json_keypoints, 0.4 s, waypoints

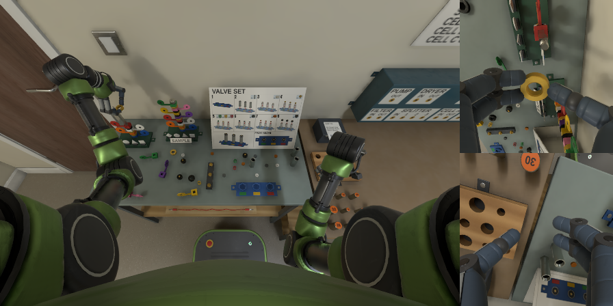R 384 -389 915, 0 0 -100, -38 93 0, 38, tips 0 -28 145, 12 27 147, -12 27 147. L 632 466 1005, -1 -1 -100, 98 -22 0, 22, tips 0 20 128, 12 -19 130, -12 -20 131. Base. Head 0 60. Camera 100 1 1551, 50 0 -87, 0 -100 0
{"right": {"points": [384.5, -388.8, 1034.7, 395.5, -416.1, 914.8, 373.5, -362.5, 914.6], "thumb": [0.0, -27.9, 145.3], "index": [11.5, 27.1, 147.0], "middle": [-11.5, 27.1, 146.7]}, "left": {"points": [632.9, 466.5, 1124.6, 652.8, 461.3, 1004.5, 611.5, 470.6, 1004.7], "thumb": [0.0, 20.0, 128.2], "index": [11.5, -19.1, 130.5], "middle": [-11.5, -19.7, 130.8]}, "base": [0.0, 0.0, 0.000], "head": [-0.001, 1.047]}

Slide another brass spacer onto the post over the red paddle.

{"right": {"points": [384.4, -389.1, 1034.6, 395.4, -416.2, 914.7, 373.5, -362.8, 914.5], "thumb": [0.0, -28.0, 145.3], "index": [11.5, 27.0, 147.0], "middle": [-11.5, 27.2, 146.7]}, "left": {"points": [648.5, 503.9, 1134.4, 661.8, 503.7, 1014.4, 634.5, 504.0, 1014.5], "thumb": [0.0, 14.2, 126.0], "index": [11.5, -13.0, 128.0], "middle": [-11.5, -12.6, 127.7]}}
